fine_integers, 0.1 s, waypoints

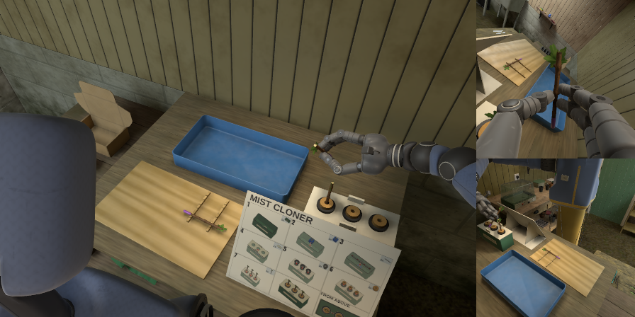R 710 -347 318, 32 86 -40, 81 -3 58, 3, tips 0 -13 176, 15 13 178, -15 12 178. Base. Camera -39 -230 1068, 67 13 -74, 18 -98 -1
71047,-34710,31800,-14033,-19704,-15247,321,0,-1331,17613,1517,1295,17816,-1517,1186,17819,0,0,0

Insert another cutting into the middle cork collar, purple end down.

67836,-39546,30719,-15222,-16016,-15241,0,0,-306,17192,1517,390,17486,-1517,466,17602,1,2,-1
